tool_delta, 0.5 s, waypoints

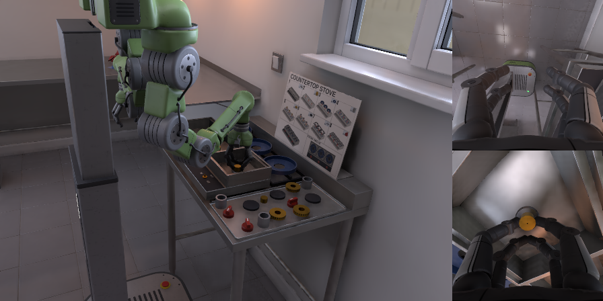R 81 663 1265, 0 100 0, -99 0 17, 19, tips 18 -17 146, 18 17 146, -18 4 145, -18 -5 145. L -403 608 1523, 0 100 0, 88 0 48, 60, tips 18 38 147, 18 -38 146, -18 -38 146, -18 38 146. Base. Camera 728, 2 43 90, 100 -5 0

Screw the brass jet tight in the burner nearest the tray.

R502492500500500552485t501529485i499458474m500463472r500537472 L500500500500500500501t500500500i500499501m500499501r500501501 B500500500
